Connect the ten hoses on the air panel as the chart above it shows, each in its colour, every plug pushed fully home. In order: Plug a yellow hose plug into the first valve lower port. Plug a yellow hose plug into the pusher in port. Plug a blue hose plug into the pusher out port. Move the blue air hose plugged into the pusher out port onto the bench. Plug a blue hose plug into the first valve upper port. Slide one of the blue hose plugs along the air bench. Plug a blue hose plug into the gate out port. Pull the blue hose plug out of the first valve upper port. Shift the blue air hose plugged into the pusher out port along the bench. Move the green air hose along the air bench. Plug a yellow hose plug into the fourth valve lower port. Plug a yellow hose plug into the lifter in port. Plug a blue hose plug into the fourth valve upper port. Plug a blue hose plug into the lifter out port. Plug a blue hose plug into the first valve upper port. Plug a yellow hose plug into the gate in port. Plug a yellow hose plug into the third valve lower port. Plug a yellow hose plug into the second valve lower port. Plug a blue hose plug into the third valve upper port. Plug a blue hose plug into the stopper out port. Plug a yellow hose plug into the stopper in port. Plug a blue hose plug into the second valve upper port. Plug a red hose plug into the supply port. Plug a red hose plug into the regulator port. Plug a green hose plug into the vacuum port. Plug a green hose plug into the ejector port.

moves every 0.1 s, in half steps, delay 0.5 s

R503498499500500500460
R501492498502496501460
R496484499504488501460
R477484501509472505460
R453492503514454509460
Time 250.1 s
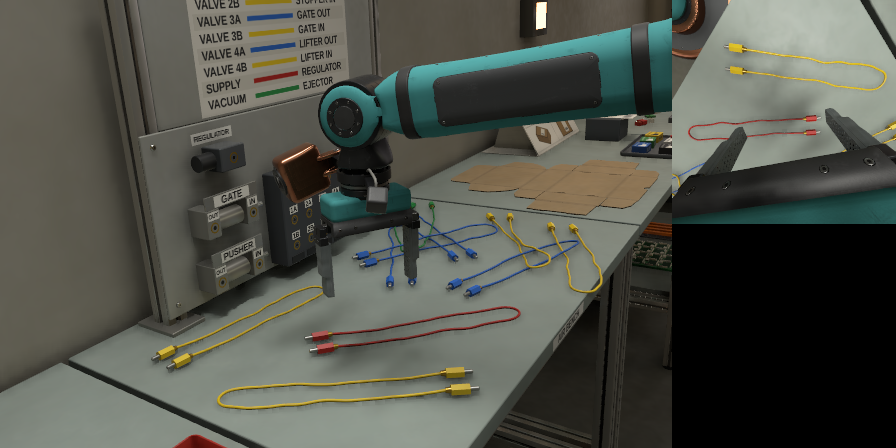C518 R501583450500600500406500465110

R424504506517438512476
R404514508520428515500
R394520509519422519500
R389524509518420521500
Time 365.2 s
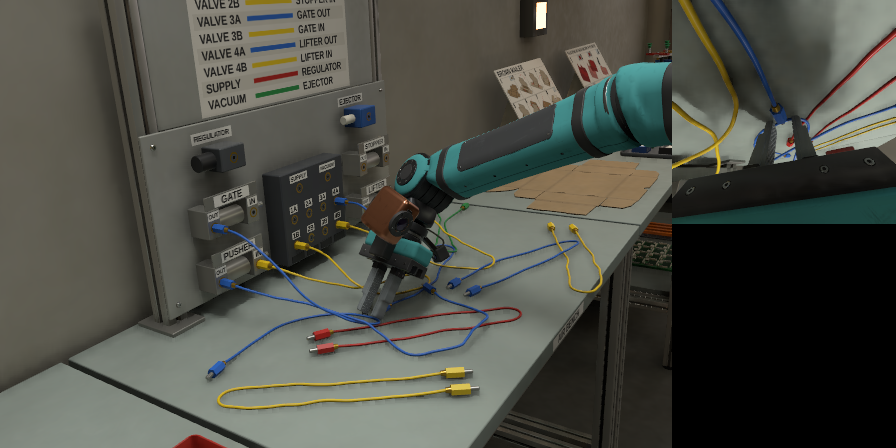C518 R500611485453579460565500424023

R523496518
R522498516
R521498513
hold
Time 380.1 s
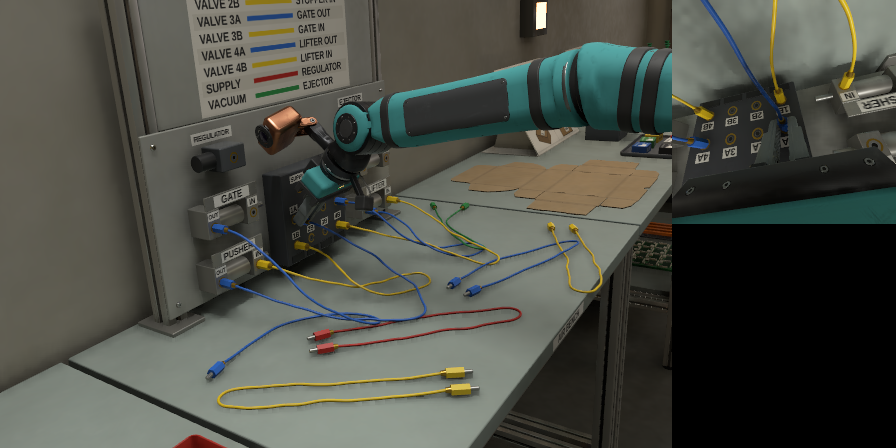C518 R473584531447576538441500419012

R501498503
hold
hold
R499496502502500501514
R499496502502500501511
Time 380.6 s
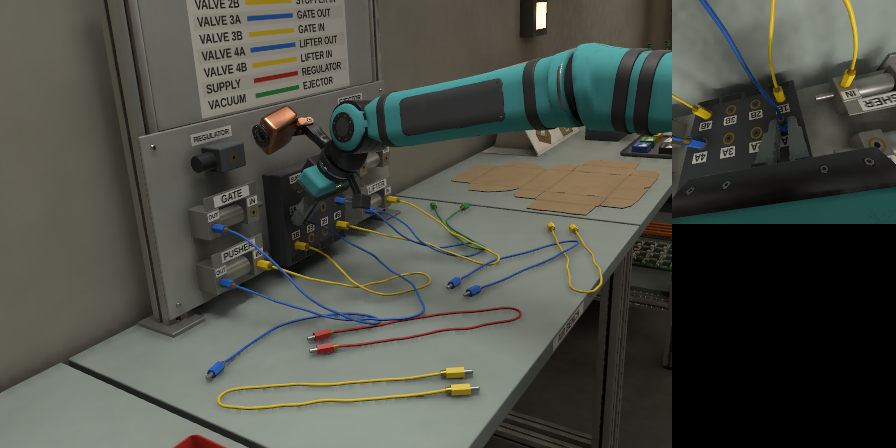C518 R472584531448576538441500419012

hold
hold
R508488494
R513478492
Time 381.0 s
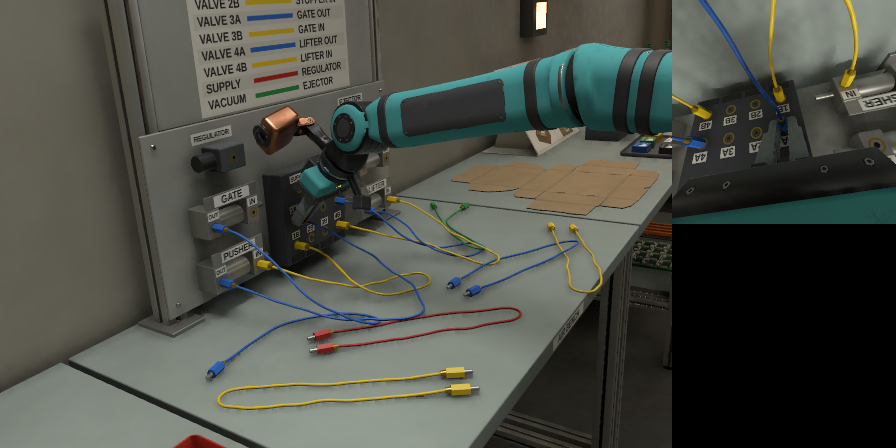C518 R472584531447576539441500419012

R524466479500510500500
R536456461500526500500
R548462440500544500500
R554484421498558499500
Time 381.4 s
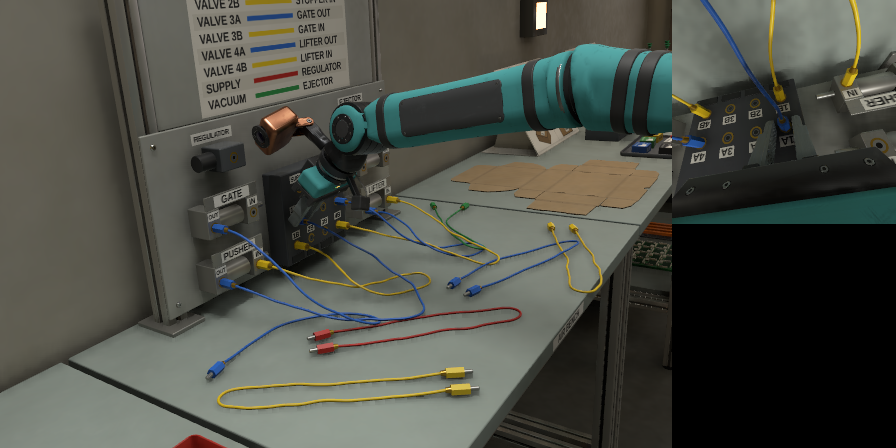C518 R472584532447576539441500419023

R556504409499566497500
R559518400499572497500
R563522394501578498500
R567522388500580500500
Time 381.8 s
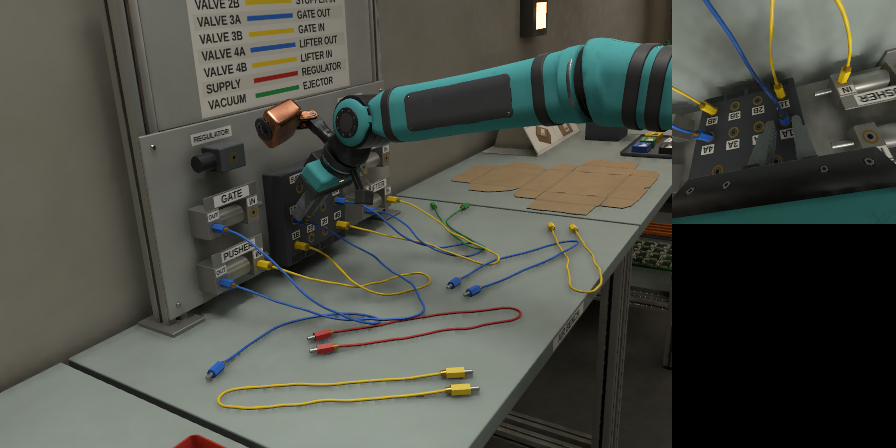C518 R475580529449576541437500422023

R568522384500584500500
R569524382499584497500
R570524380499584497500
R570526378497584497500
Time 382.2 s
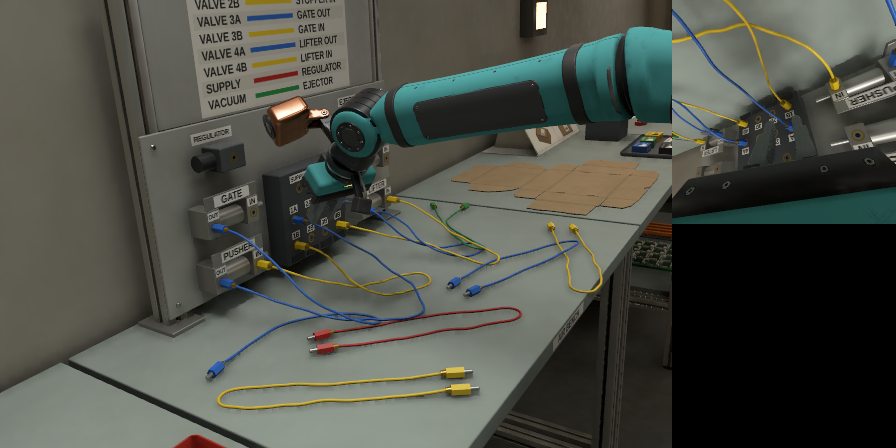C518 R484579515467576555414500449023

R570526378496584499500
R569526375496586499500
R569526375496586499500
R569526375497586497500
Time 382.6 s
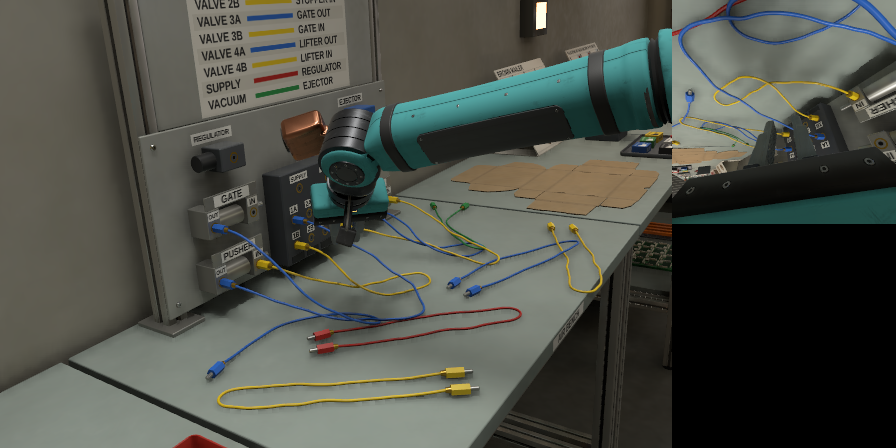C518 R494583497495576564400499493023

R568526373496584499500
R568526373496584499500
R565526374496584499500
R560528383494580498500
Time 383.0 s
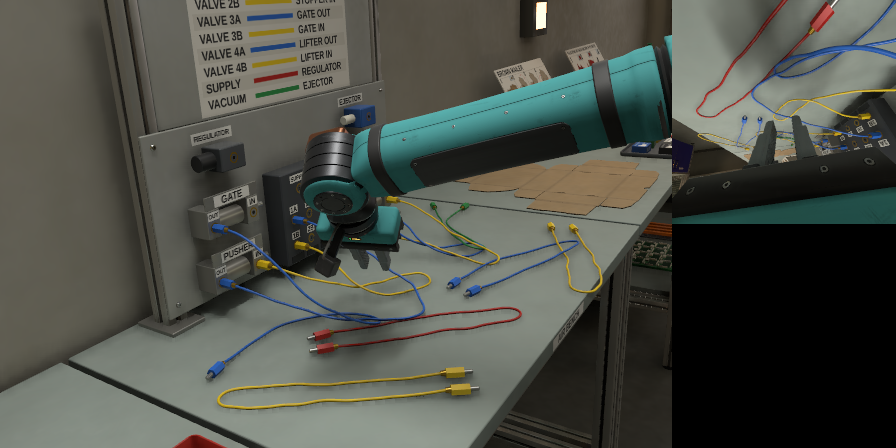C518 R506588477524577559408499539023

R551532399494574498500
R536534430496558501500
R522534461496540499500
R510524482496522499500
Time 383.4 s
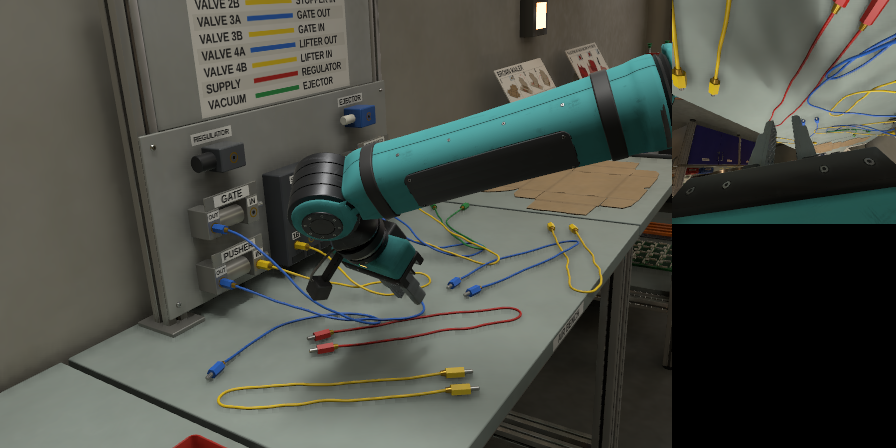C518 R517592457548578541437498577023

hold
R501502496
hold
hold
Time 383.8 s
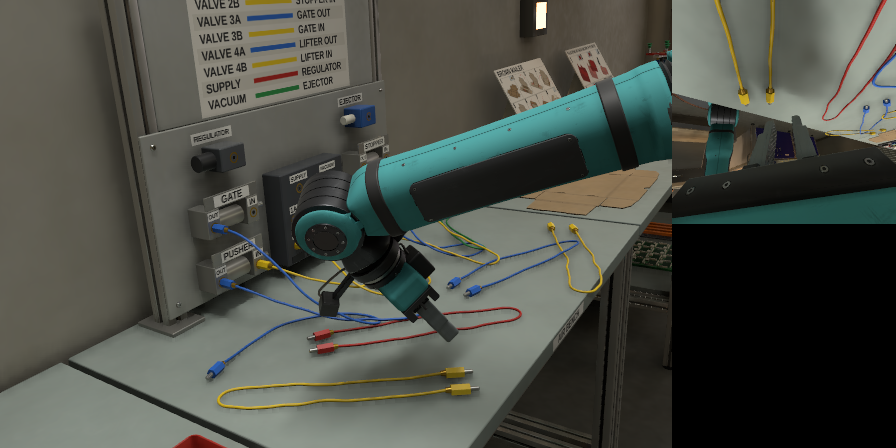C518 R525597440560578517474499597023

hold
hold
R503510499499500502500
R503522497501500503500
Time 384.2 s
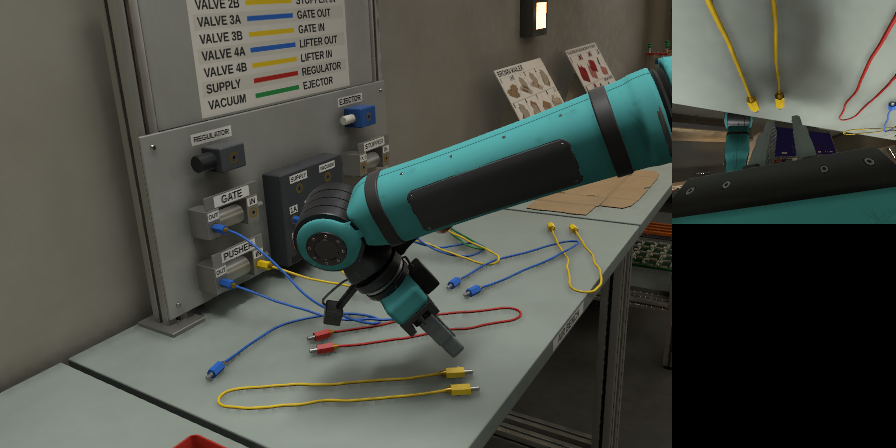C518 R526601438562578510484500599023

R503538497
R503544497
R503542497499498502500
R503534499
hold
R503508499500500500477
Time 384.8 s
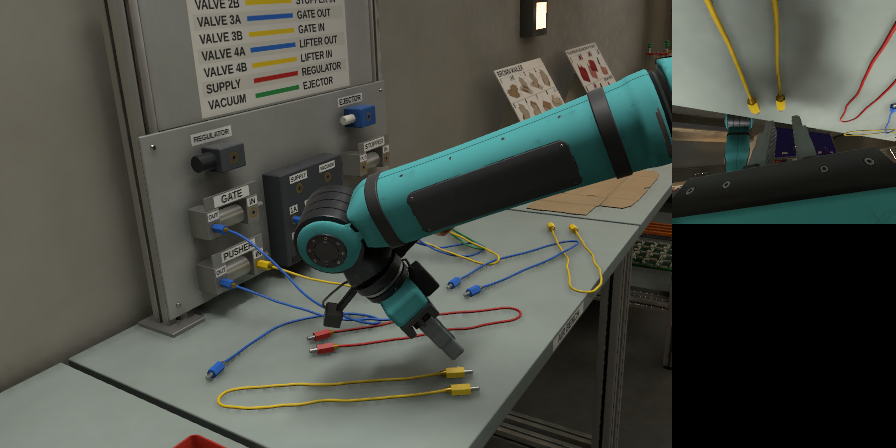C518 R526602438561578510484501599023

hold
hold
hold
R503496499
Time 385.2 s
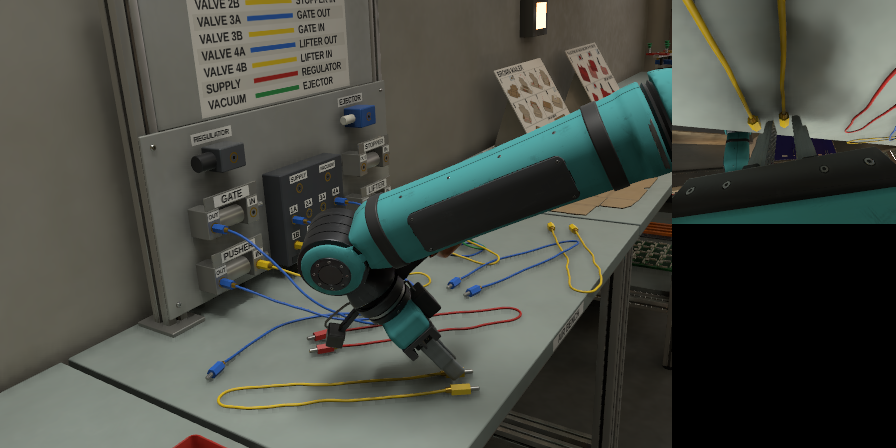C518 R526609437561579510483500599023

R502484501
R502466501499496502500
R502430501499482502500
R499402504502464501500
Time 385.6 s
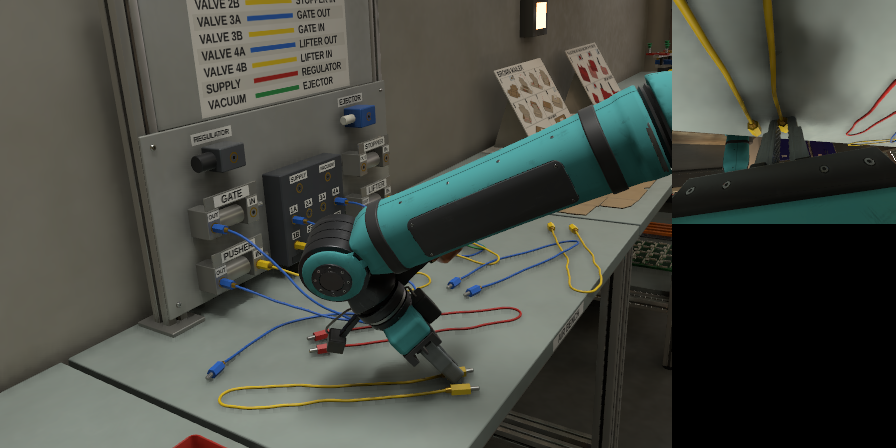C518 R527611437561579510483500599012

R485386520502444501500
R470390540502430501500
R452402562500420500500
R439414576502416501500
R429420586502416501500
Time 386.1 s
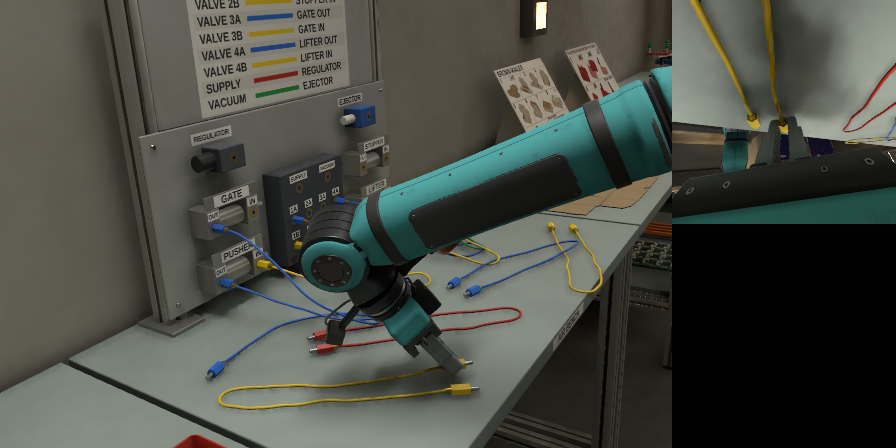C518 R526606438560579511480501598012

R426426589502416501500
R423436590502416501500
R423444592501416503500
R420456594503416503500
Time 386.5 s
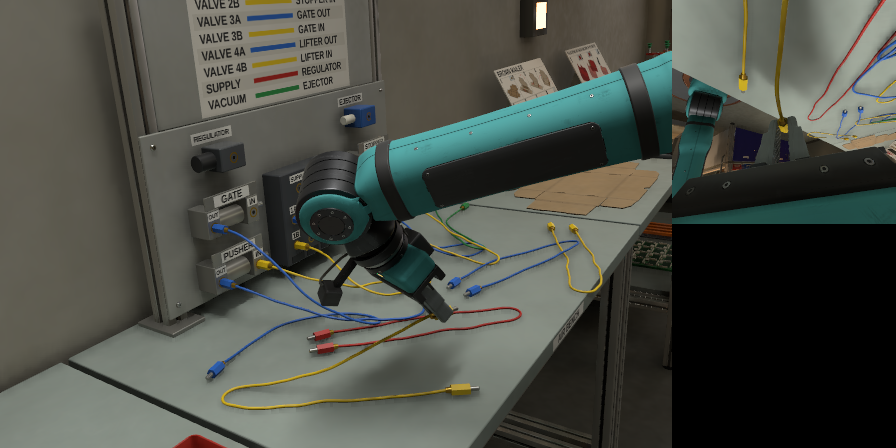C518 R522589443552579532447501585012

R418468595503416503500
R415482596503416503500
R415494596501416503500
R415502596501416503500
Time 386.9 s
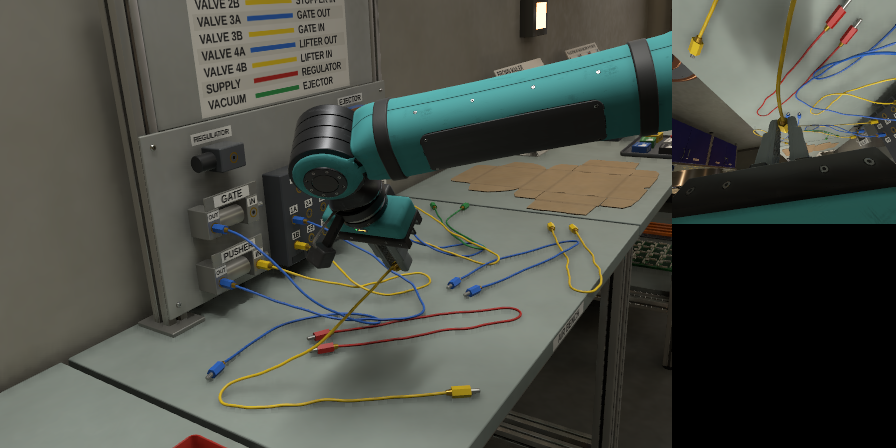C518 R510577457532579552414502551012

R413506595501416504500
R413506595501416504500
R414506593499416504500
R416506586501420503500
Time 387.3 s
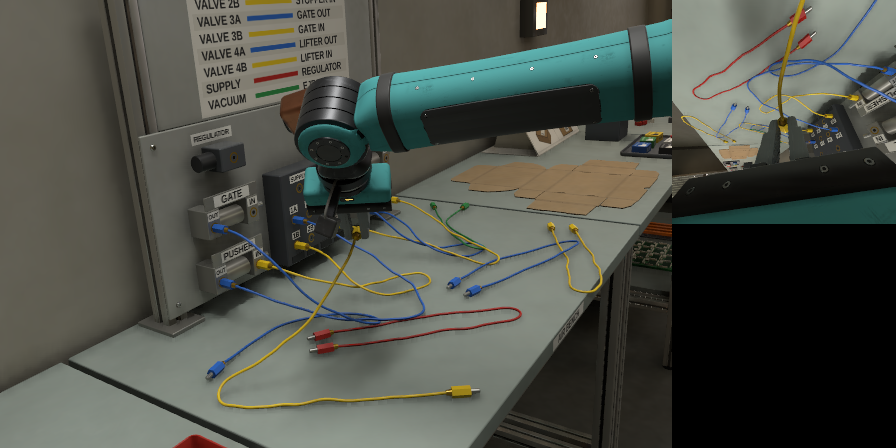C518 R496571472505579561400501506012

R422504575501428503500
R437502555501444504500
R456498538499462504500
R477496520499480504500
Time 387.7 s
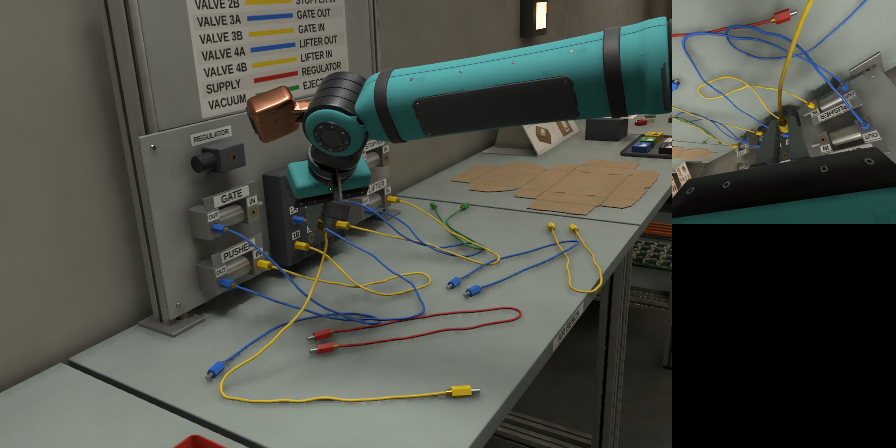C518 R481572488476579556409501459012

R491496508
hold
hold
hold
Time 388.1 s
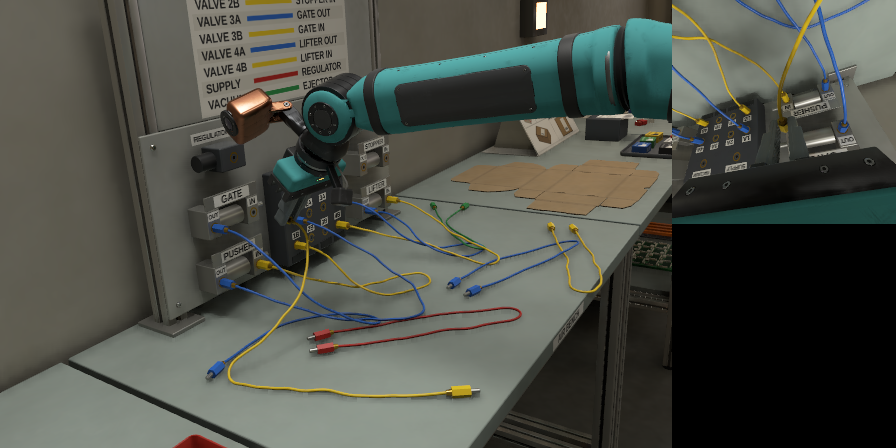C518 R468573501455579541434501425012

hold
hold
R494496511501496498500
R484496522501494498500
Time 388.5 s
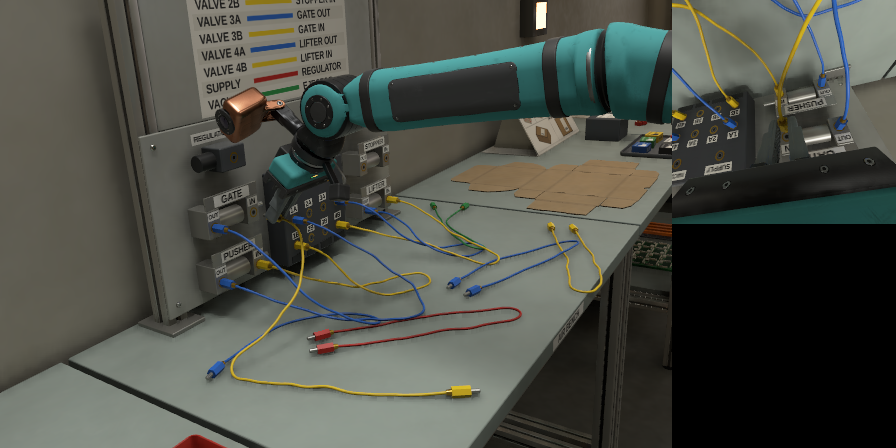C518 R464573503450579536440500420012

R478496528501494498500
R477496526500496500500
R480496521
R482496517
R483496513
R485498512
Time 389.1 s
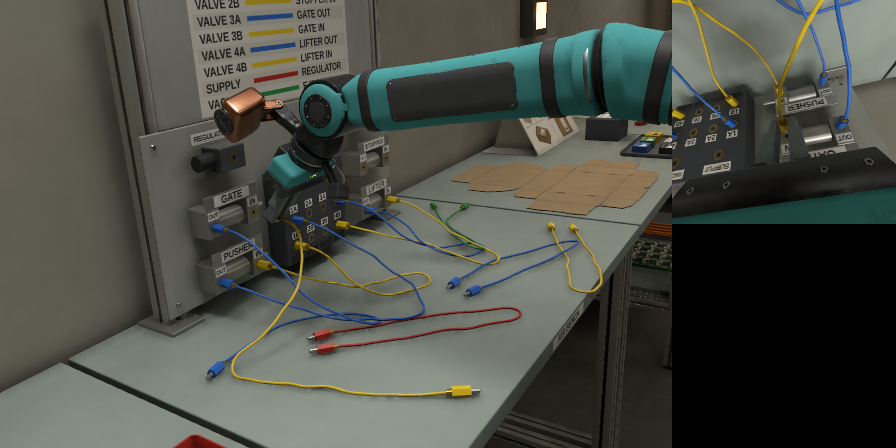C518 R463573505451579535442500418012

R485498512
R485498512
hold
hold
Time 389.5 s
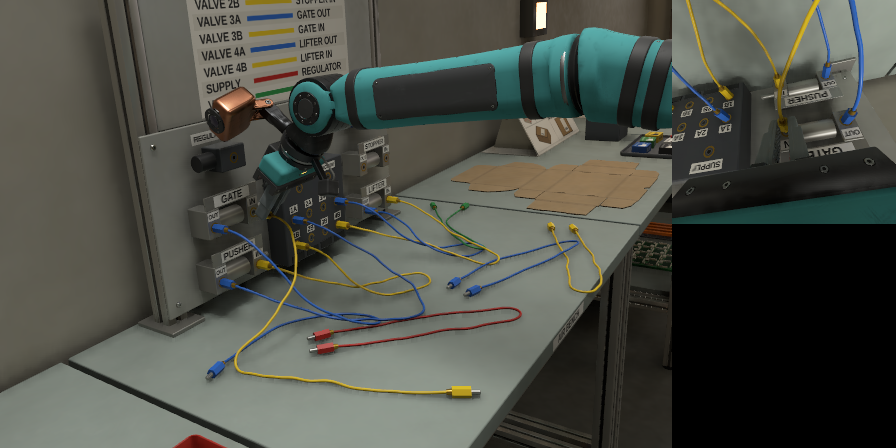C518 R459573509450579535443500418012

R497498503
R499500502
R500500500
hold
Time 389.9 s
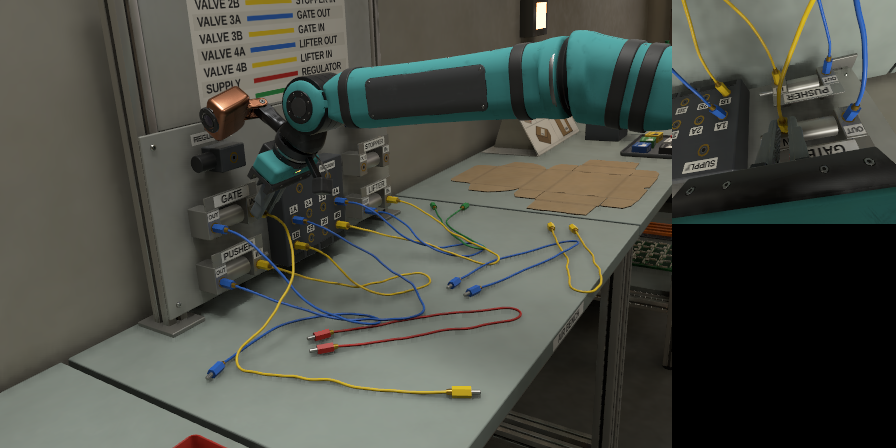C518 R457573510451580534443500418012

hold
R500498500501500503514
R499498502501500503511
hold
R504496499
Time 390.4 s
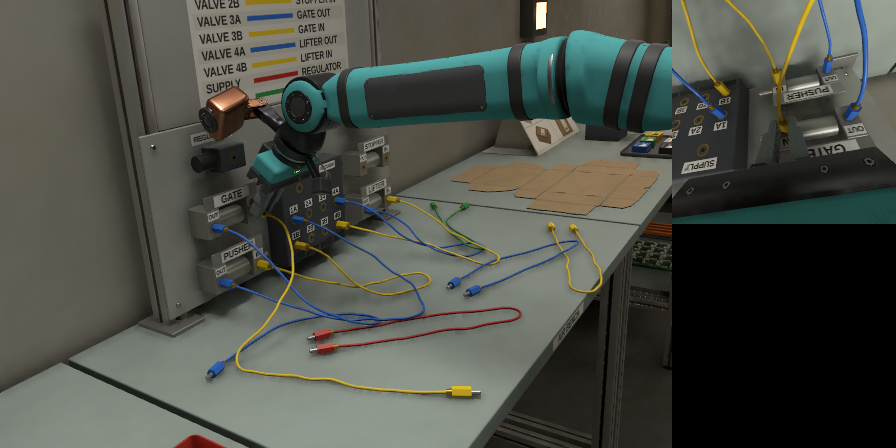C518 R457573510451580535443500418012

R506494496
R511484493
R517472487500502500500
R532460473500516500500
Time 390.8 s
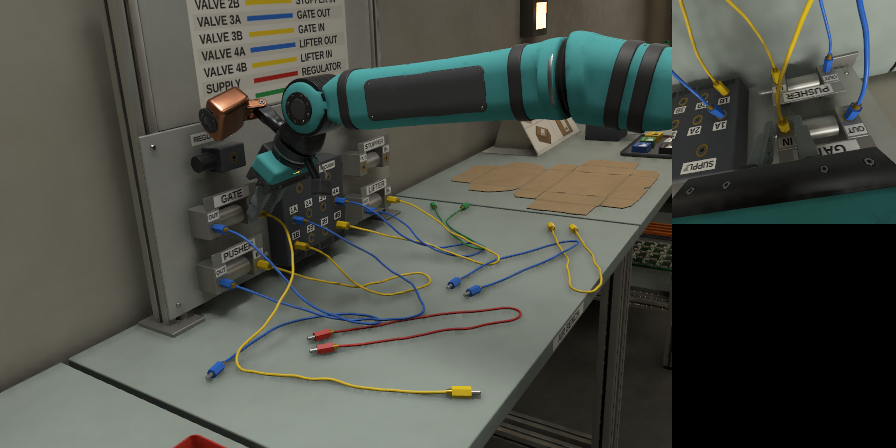C518 R457573511450579535443500418025

R549460455500534500500
R565482431500556500500
R578506412502570501500
R586530400502578501500
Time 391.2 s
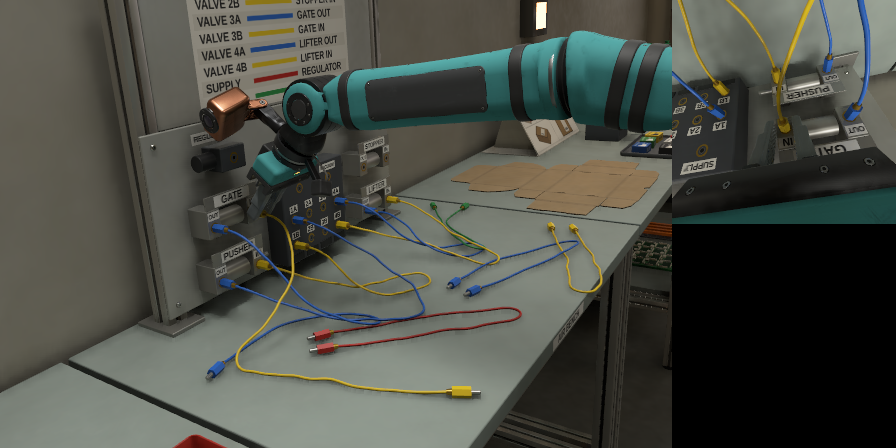C518 R457573510450579535443500418023

R587536396502582501500
R590538395502584501500
R590540395501584498500
R591540393501584498500
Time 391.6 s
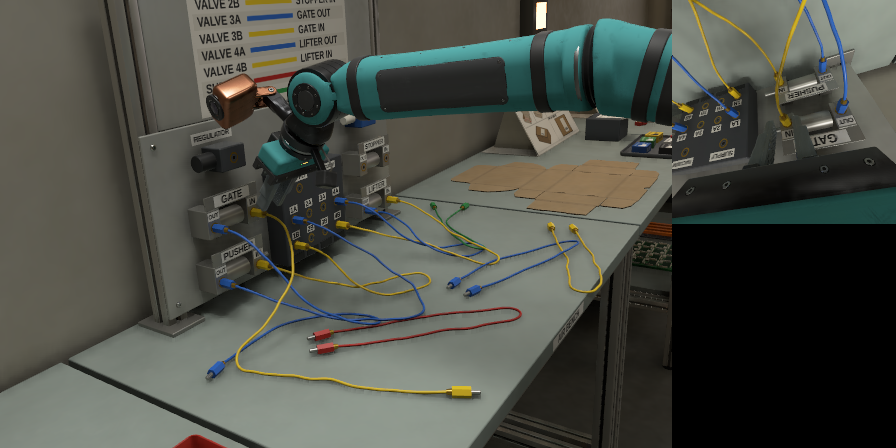C518 R464567504456579542431500428023

R591540391501584498500
R589540391501584498500
R589540391501584498500
R590540389501584496500
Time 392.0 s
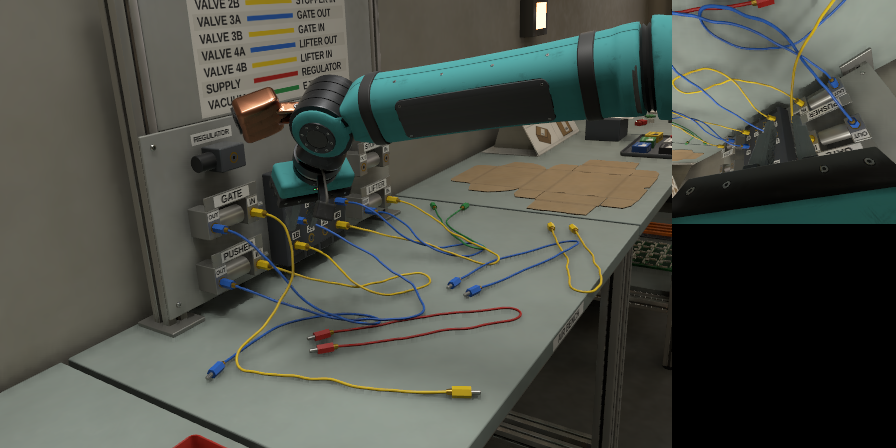C518 R478573488478579558406499465023

R590538389499584496500
R591540387499584496500
R591540387499584497500
R589540386499584497500
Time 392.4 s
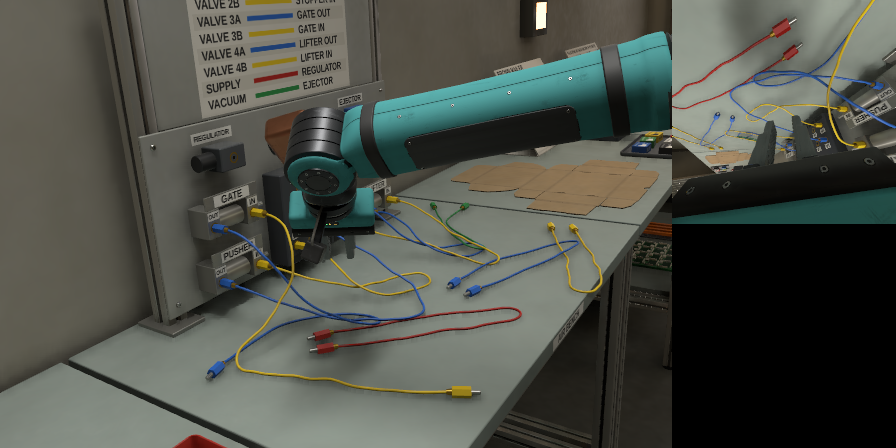C518 R494581468510578562402499518023

R586540388497584497500
R579540396497580497500
R568542409497572497500
R546542437497556497500
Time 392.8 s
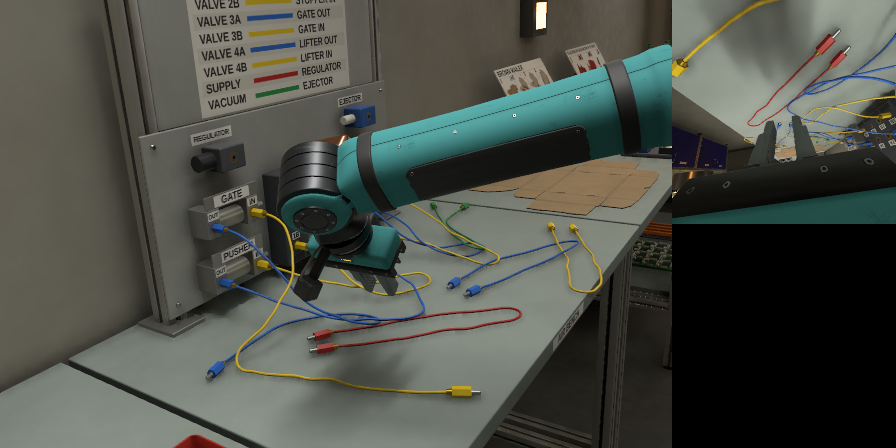C518 R507587452535578553417499556023

R527538463497540497500
R510526484
hold
hold
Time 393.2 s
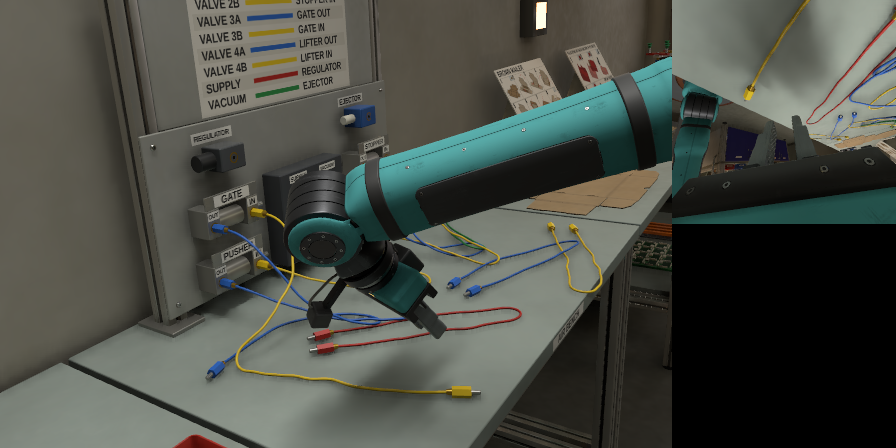C518 R521594434555578531452498588023

hold
R503498499
hold
hold
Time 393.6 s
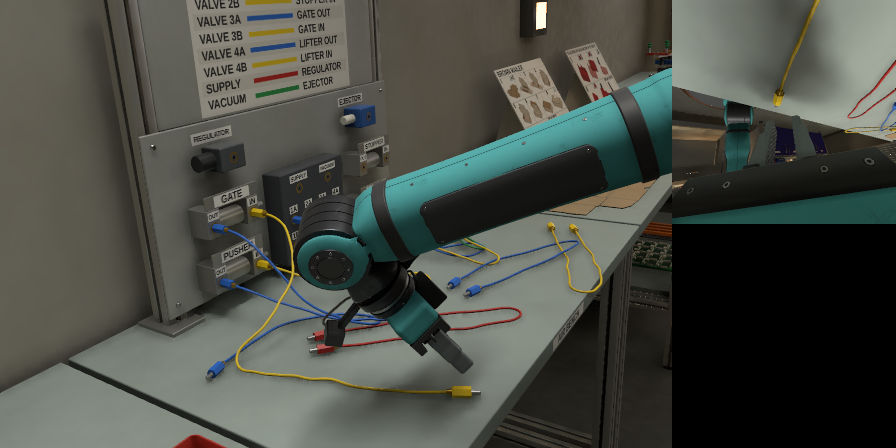C518 R527600427562577515477499597023

R503510499499500502504
R505522497
R505538497
R505544497499500502500
R503542499
R503532499
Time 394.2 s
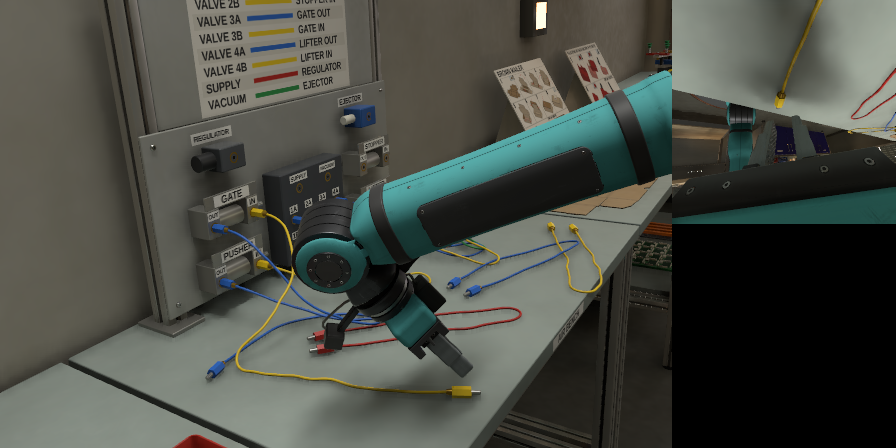C518 R527601426562577514478500597027

R503518499
R503508499501500503473
hold
hold
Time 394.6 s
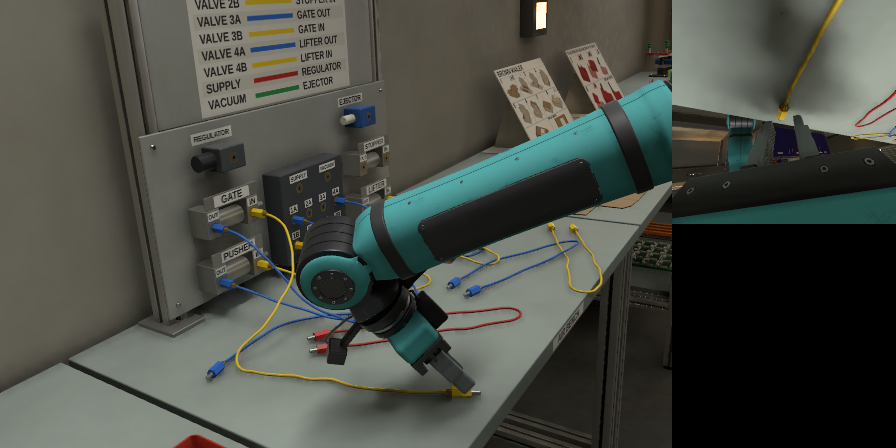C518 R527607426562577514478500598027

R503500499500500500500
R503498499
R503486499
R504468501500498500500
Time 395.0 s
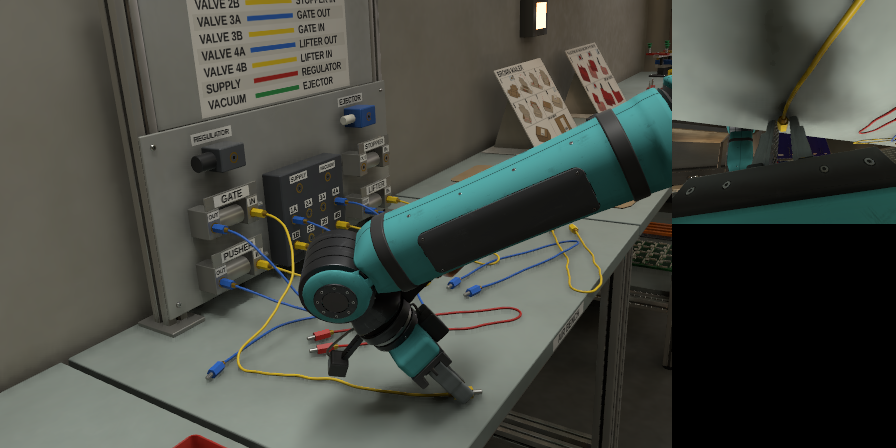C518 R527611426561578514478500598014

R508434509500490500500
R511404518500480500500
R516378528500468500500
R518360535500460500500
R520352541500454500500
R521348545502450501500
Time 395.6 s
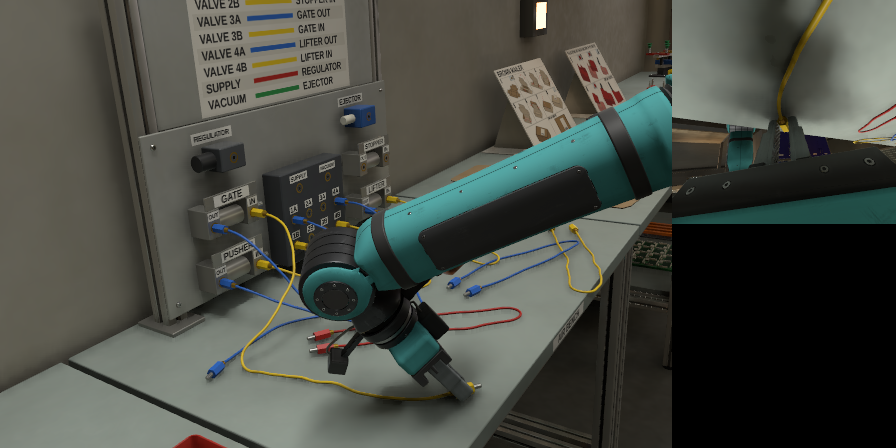C518 R527609426561578514478500597014

R523350552502448501500
R523356565502444501500
R525374589502440501500
R526396612503438499500
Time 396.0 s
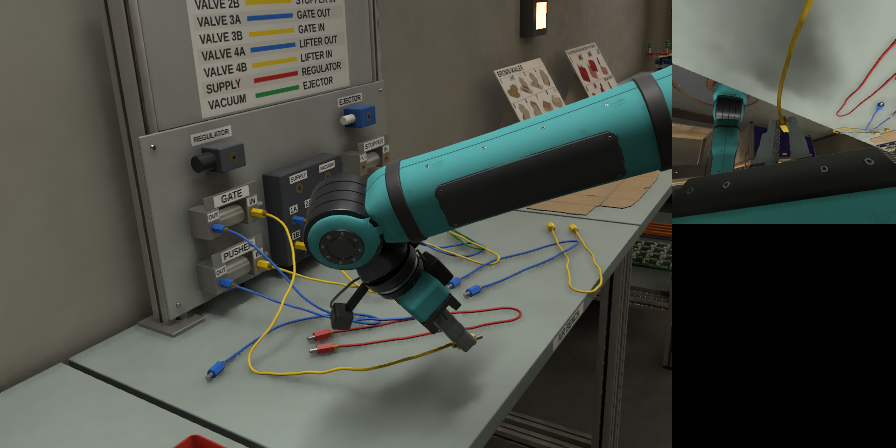C518 R529588431557578524460501592014

R525430633503436499500
R524456647504436501500
R524476656504436501500
R521486657504438501500
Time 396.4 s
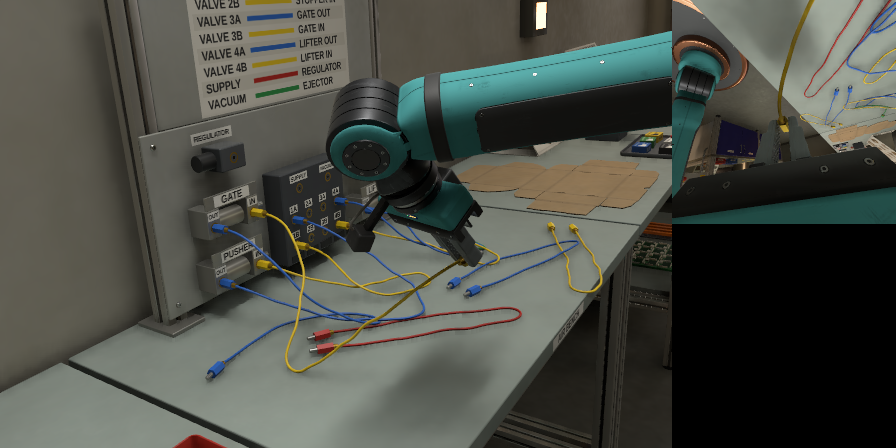C518 R532567439549579538438501579014

R512498658504436501500
R499510656501434503500
R478528649501434503500
R457544640501434503500
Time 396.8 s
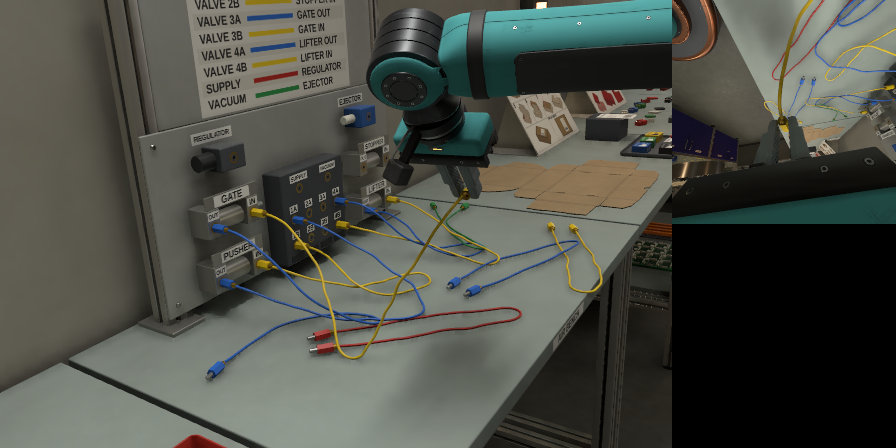C518 R536553462531579554412501548014

R435564626503436503500
R422576613503438503500
R413584604503442503500
R410586599501442503500
